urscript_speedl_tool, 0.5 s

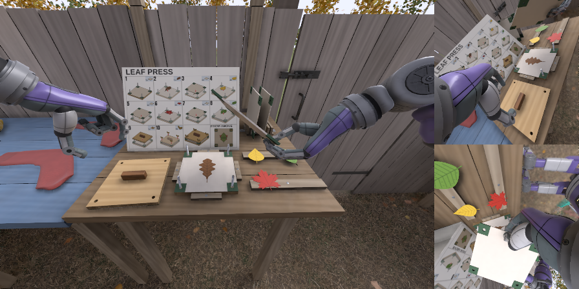R 135 183 301, -81 16 56, -21 81 -54, 0, tips 20 58 115, 22 67 125, 4 66 126, -13 66 121. L -248 183 259, 0 100 0, -56 0 -83, 42, tips 15 -8 117, 15 -86 119, 6 -44 74, -10 -40 66. Base. Head 0 35. Camera 336, 0 57 82, 100 0 0

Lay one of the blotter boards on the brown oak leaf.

speedl(in_tool([-0.003, 0.040, 0.097, -0.25, -0.20, -0.65]), a=5) # right
rq_move(255) # right
set_thumb([0.000, 0.000, 0.000]) # right
set_index([0.000, 0.000, 0.000]) # right
set_middle([0.000, 0.000, 0.000]) # right
set_ring([0.000, 0.000, 0.000]) # right
speedl(in_tool([0.000, 0.000, 0.000, 0.00, 0.00, 0.00]), a=5) # left
rq_move(143) # left
set_thumb([0.000, 0.000, 0.000]) # left
set_index([0.000, 0.000, 0.000]) # left
set_middle([0.000, 0.000, 0.000]) # left
set_ring([0.000, 0.000, 0.000]) # left
set_base([0.000, 0.000, 0.000])
set_head([0.00, 0.00])
